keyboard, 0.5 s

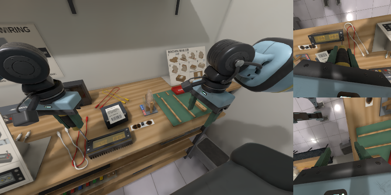R 195 282 243, 0 100 -1, -36 1 93, 75. L -246 279 199, 1 100 0, -100 1 0, 29. Base. Head -21 39. Camera 472, 0 63 78, 100 0 0

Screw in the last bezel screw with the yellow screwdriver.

L> a2 w2 e63 x29
